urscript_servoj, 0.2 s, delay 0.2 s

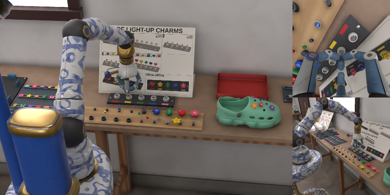R joints -7 41 -26 90 21 55 -32, 564 -93 43, -1 1 -100, 99 11 -1, 10, tips 0 -13 132, 12 7 132, -11 6 132. Torso joints 451. Base. Camera -1129 -495 1236, 80 15 -58, 16 -99 -4
servoj([-0.1221, 0.7163, -0.4509, 1.5687, 0.3708, 0.9513, -0.5614])
rq_move(237)
set_thumb([0.000, -0.013, 0.132])
set_index([0.012, 0.007, 0.132])
set_middle([-0.011, 0.006, 0.132])
set_torso([0.451])
set_base([0.000, 0.000, 0.0000])

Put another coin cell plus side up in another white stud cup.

servoj([-0.1103, 0.7507, -0.4352, 1.5727, 0.3844, 0.9129, -0.5713])
rq_move(255)
set_thumb([0.000, -0.010, 0.131])
set_index([0.008, 0.004, 0.130])
set_middle([-0.008, 0.006, 0.131])
